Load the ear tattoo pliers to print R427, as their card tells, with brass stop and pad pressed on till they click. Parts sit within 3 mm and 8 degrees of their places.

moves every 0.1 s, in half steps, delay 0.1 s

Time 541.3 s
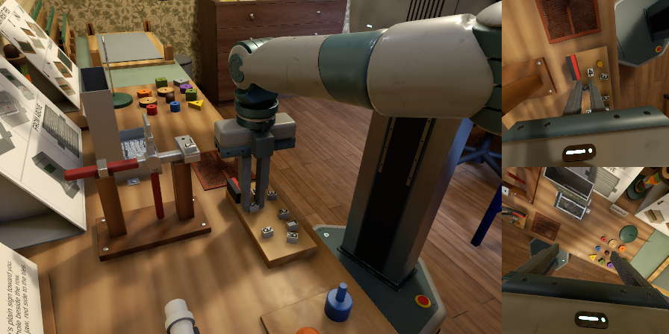C533 R444530466500600500434500575128e475451545 L505607379500600500594500534017e559518318

hold
hold
hold
L503486499
L503470499e499476497
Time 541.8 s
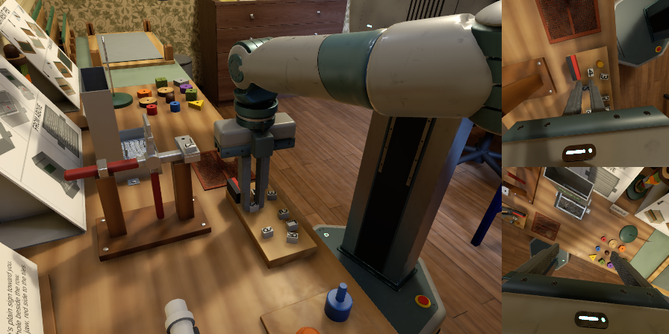C533 R444530466500600500434500575128e475451545 L504606379500600500594500534017e559518318

L503440499499500502500
L502414501498500504500
L500388500498498505500
L496370498496496509500
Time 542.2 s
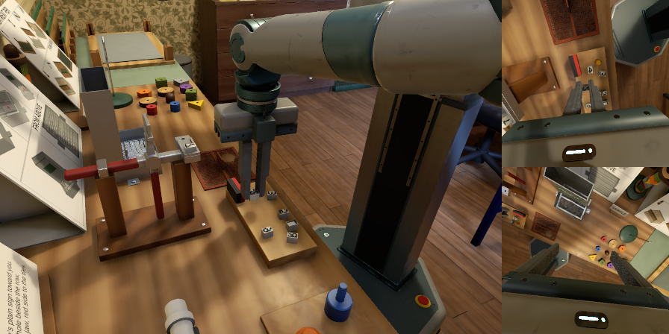C533 R444530466500600500434500575128e475451545 L504596379498600499594502534017e559510317

L492360499496494514500
L481360498495494515500
L453376501495494515500
L420398504494494513500e469432534
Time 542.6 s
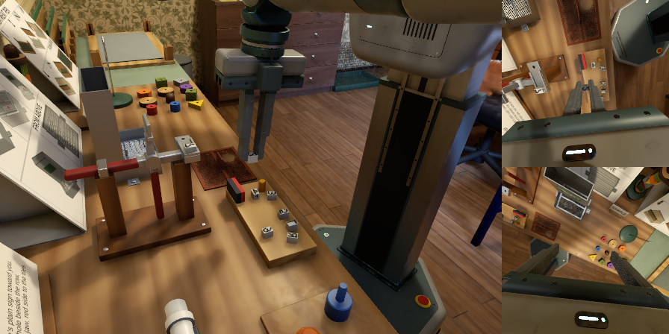C533 R444529466500600500434500575128e475451545 L500572379490599496592511537017e561497316

L388426505495494511500
L373450505495496511500
L387478498
L415498490497498507500
